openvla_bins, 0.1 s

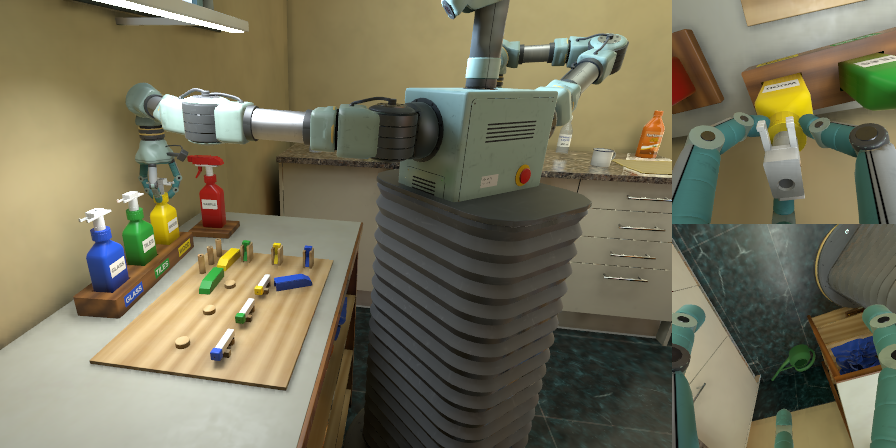R 488 -294 1291, -2 93 36, -86 17 -48, 142, tips 0 -82 147, 71 41 147, -71 41 147. L -470 -78 1056, -2 93 36, 18 36 -91, 28, tips 0 23 146, 18 -12 146, -19 -11 146. Base. Camera 494, 2 -93 -36

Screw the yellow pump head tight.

128 128 128 128 128 128 255 128 128 128 128 128 128 128 128 128 128 128 128 127 169 144 24 128 128 128 128 128 128 128 128 128 128 128 128
